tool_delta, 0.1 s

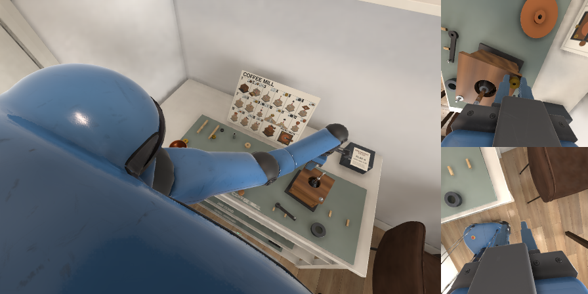R 525 709 -94, 16 97 20, 79 0 -61, 28. L 401 745 389, 1 100 0, 46 0 89, 23. Base. Camera 882, 0 84 54, 100 0 0

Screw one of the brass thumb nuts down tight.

R500500500 L500501500500500555494 B500500500
